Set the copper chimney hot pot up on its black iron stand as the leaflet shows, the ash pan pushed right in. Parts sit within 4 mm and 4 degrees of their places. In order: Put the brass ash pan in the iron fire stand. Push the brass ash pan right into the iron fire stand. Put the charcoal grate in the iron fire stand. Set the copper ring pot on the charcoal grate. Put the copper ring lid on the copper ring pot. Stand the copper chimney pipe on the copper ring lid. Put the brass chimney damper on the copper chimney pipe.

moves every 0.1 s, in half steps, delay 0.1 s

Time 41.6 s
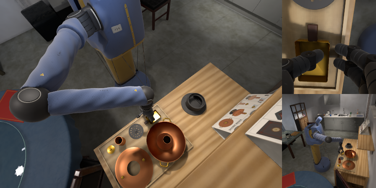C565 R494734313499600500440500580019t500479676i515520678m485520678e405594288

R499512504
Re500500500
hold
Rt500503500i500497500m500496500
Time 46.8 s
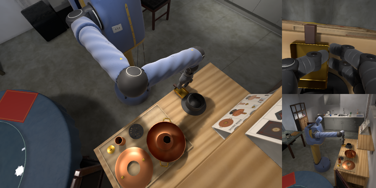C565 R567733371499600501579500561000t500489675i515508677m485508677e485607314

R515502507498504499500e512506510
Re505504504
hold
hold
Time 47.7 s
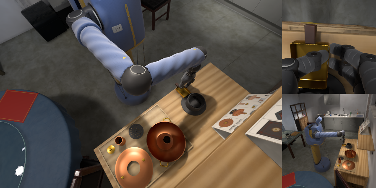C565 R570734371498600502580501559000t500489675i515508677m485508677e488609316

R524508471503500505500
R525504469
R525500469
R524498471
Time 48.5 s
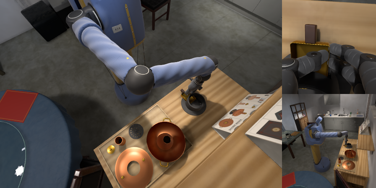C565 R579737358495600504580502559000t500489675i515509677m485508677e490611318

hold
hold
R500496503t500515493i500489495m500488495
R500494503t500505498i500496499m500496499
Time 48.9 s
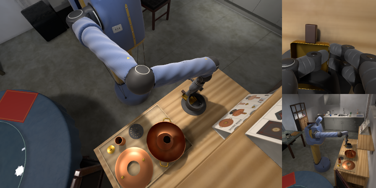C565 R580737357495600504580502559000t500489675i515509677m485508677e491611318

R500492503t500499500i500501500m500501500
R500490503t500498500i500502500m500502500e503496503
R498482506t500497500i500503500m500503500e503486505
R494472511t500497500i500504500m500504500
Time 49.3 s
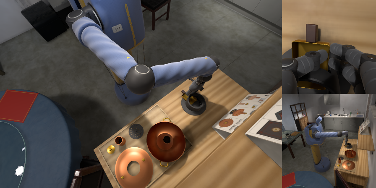C565 R580735357495600504580502559002t500486676i515511677m485510677e490610318

R477472525498500499500t500491500i500511500m500512500
R463474539497500497500
R450488552497500497500t500494501
R445502555498500496500t500497501i500504501m500504501
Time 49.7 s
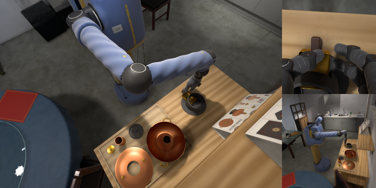C565 R572730365497600502581501559021t500478676i515521677m485521677e486606315

R457518547498500496500e490512490
R473528530498500499500
R495532509
R509528489500500500500
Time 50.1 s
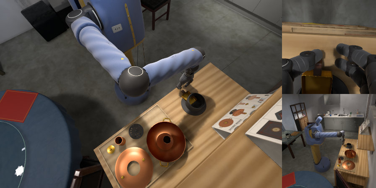C565 R566735371499600500580500559024t500476677i515523678m485523678e485607314

R516514477
R519502474
R523498472
R523498475
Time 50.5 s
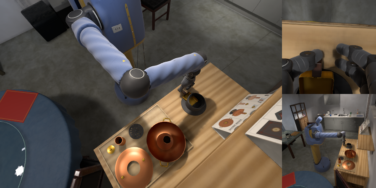C565 R570738365499600501580500559024t500476677i515523678m485523678e486611314

R520498478
R515498481t500499500
R509498489
hold
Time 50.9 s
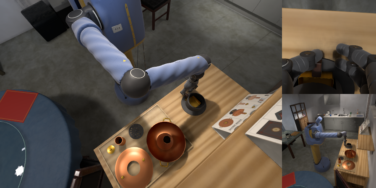C565 R574738361499600501580500559024t500476677i515523678m485523678e486611314

hold
hold
R502498501
R503498500
R504498498
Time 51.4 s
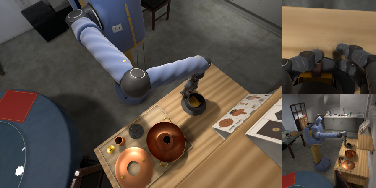C565 R574738360499600501580500559024t500476677i515523678m485523678e486611314

R504498498
R504498498
R500498503
Rt500501499
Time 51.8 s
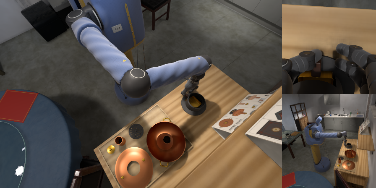C565 R574738360499600501581500559025t500475677i515523678m485523678e486611314

hold
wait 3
R498494509
R494492513
R494494511t500500501
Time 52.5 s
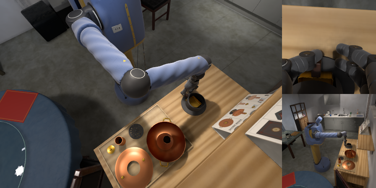C565 R574738361500600501580500559024t500476676i515523678m485523678e486611314

hold
hold
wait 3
R499498502
hold
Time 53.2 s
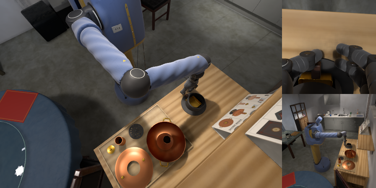C565 R573737362500600501580500559024t500476677i515523678m485523678e486611314

hold
hold
R497484500
R490468497
R471454482498500499500
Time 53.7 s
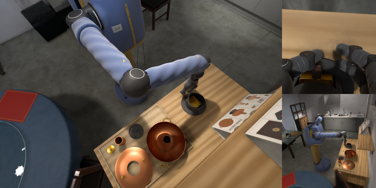C565 R573735361500600501580500559024t500476677i515523678m485523678e484609313

R452452467
R435458453501500498500e427472456
R422470444501500498500e408474448
R416480439500500497500e402486449
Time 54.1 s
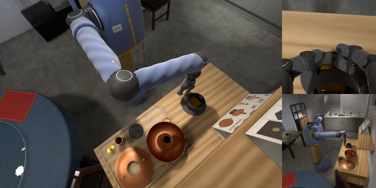C565 R563727354501600500580499559024t500476677i515523678m485523678e473603306

R414486438500500497500e400494452
R414492441501498498500e397496455
R414494438501498498500e394498460
R412494436500500497500e390500464
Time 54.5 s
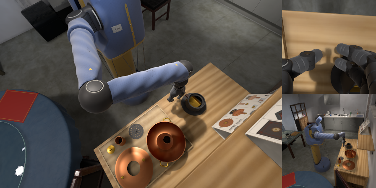C565 R541724338504600501580496560024t500476677i515523678m485523678e444600293

R414494438500500497500e390498470
R414494438500500497500e385500473
R414496438500500497500e386506479
R413496439500500497500e382506484
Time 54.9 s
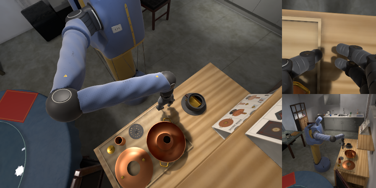C565 R522723324508600501580494560024t500476677i515523678m485523678e418599288

R414494438500500497500e382506489
R414494438501500498500e381510494
R414494438501500498500e386510500
R413496439500500497500e384508506
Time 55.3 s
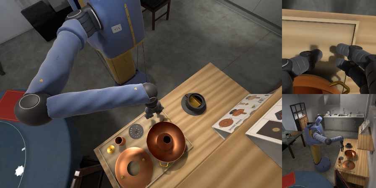C565 R505722311510599501579491560024t500476677i515523678m485523678e398600286

R413496439500500497500e390512511
R413500439498500499500e393514514
R416504439498500499500e401516517
R423512445e416520517
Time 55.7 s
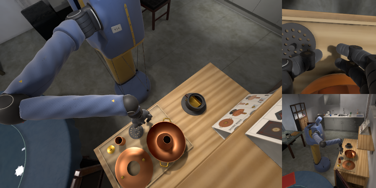C565 R483723295513599502579489560024t500476677i515523678m485523678e367603290

R437520457500500500500e432522514
R462524471e460516508
R482522488
R494510498
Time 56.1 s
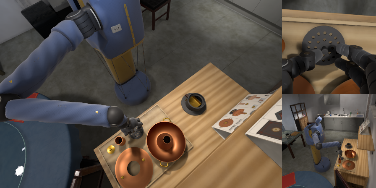C565 R471727287514599502579488560024t500476677i515523678m485523678e359606292

R499500502498500499500
hold
hold
hold
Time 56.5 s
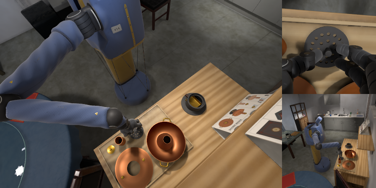C565 R470729286514599502579488560024t500476677i515523678m485523678e357607292

hold
R503496503
hold
hold
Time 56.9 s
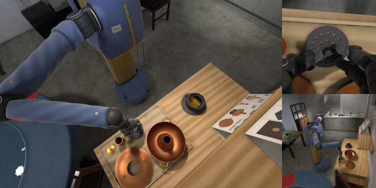C565 R471729286514599502579488560024t500476677i515523678m485523678e358607292

hold
R502512504
R502526504
R500530503
R500526503
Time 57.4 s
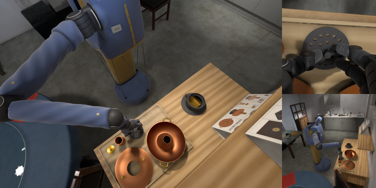C565 R471733287514599502579488560024t500476677i515523678m485523678e359609291

R500514503
hold
hold
Rt500506500i500494500m500495500
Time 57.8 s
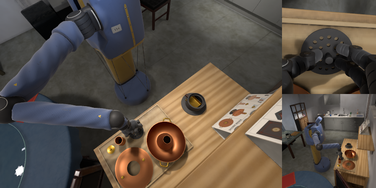C565 R471736287514599502579488560024t500476677i515523678m485523678e359610291

hold
Rt500506500i500494500m500494500
Rt500506500i500494500m500494500
Rt500506500i500494500m500494500
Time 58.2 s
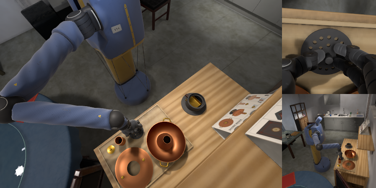C565 R471736287514599502579488560014t500482677i515517678m485518678e359610291

Rt500501500i500494500m500494500
Ri500494499m500499499
Ri500494500
Rt500511496i500495498m500492497
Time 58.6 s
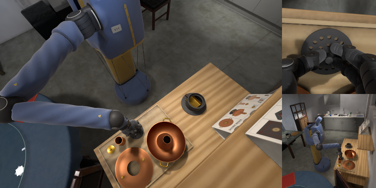C565 R471736287514599502579488560008t500483678i515511678m485515679e359610291

Rt500519492i500491495m500486495
Rt500524489i500487493m500481493
Rt500521490m500480492
R500494503i500494497m500479491
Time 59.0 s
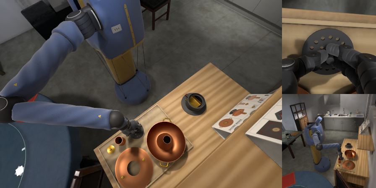C565 R471736287514599502579488560000t500488676i515501674m485516679e359610291

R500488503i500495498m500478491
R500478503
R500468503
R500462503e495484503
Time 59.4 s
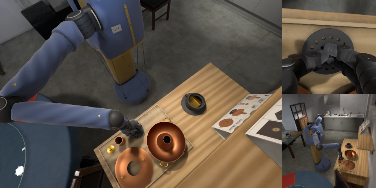C565 R471733287514599502579488560000t500488676i515500674m485516679e358609291

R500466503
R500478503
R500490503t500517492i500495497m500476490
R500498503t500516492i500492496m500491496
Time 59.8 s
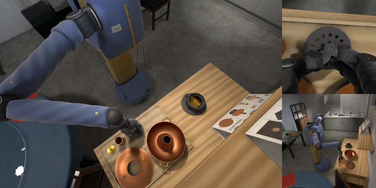C565 R471728287514599502579488560000t500493674i515502675m485503675e357607292

hold
Ri500492497
hold
Rm500491496
Rt500514493m500492497
Rt500505496i500500499m500500499
Rt500490501i500513503m500512502
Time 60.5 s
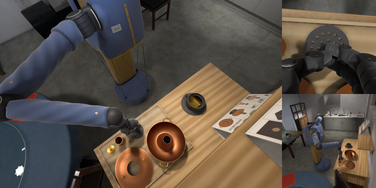C565 R471728287514599502579488560000t500494674i515503675m485504675e358607292

Rt500482502i500520503m500516502
Rm500517503
Ri500512502
hold
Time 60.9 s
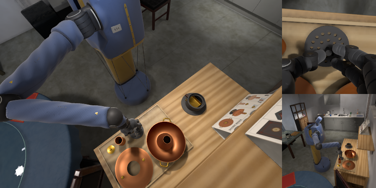C565 R471728287514599502579488560016t500479676i515518677m485517677e358607292

hold
R500496503i500500499
R500494503i500499500
R500492503
hold
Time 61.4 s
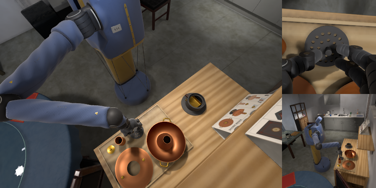C565 R471728287514599502579488560024t500476676i515523678m485522678e358607292

hold
R502506504
R502516504
R502524504
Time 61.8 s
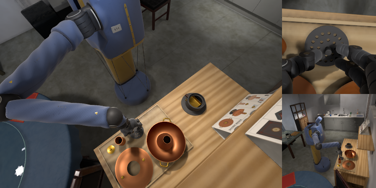C565 R471728287514599502579488560024t500476676i515522678m485522678e358607292

R499526504
R499524504
R500516503
R500508503
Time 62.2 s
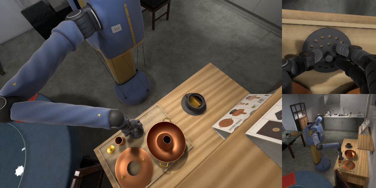C565 R471735287514599502579488560024t500476676i515522678m485522678e359610291

hold
hold
Rt500504500i500495500m500496500
Rm500495500
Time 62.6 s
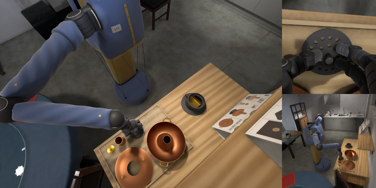C565 R471736287514599502579488560023t500476676i515522678m485522678e359611291

Rt500505500i500494500m500495500
Rt500505500i500494500m500495500
Rt500504500i500494500m500495500
Rt500504500i500494500m500495500
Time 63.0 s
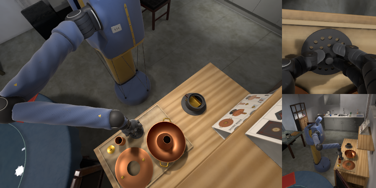C565 R471736287514599502579488560011t500482676i515514678m485517678e359611291

Rt500504500i500494499m500499499
Rt500505500i500494499m500500499
Rt500503499i500497499m500495498
Rt500510495i500493497m500488496
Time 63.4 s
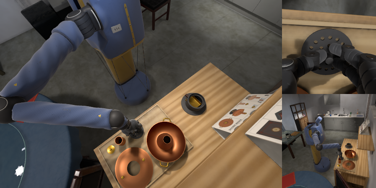C565 R471736287514599502579488560005t500485677i515508678m485517678e359611291

R500496503t500510495i500494497m500487496
R500490503t500507497i500497498m500490497
R500482503t500507497i500499499m500489496
R500472503t500508497i500499500m500488496
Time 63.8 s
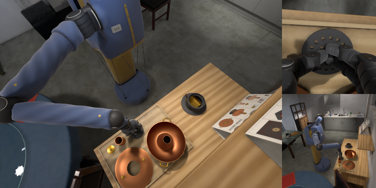C565 R471735287514599502579488560001t500486676i515503675m485516679e359611291

R500466503t500510496i500497499m500486495e497484503
R500464503t500512494i500496498m500485494
R502470504t500514493i500495497m500483493
R500484503t500516492i500494497m500482492
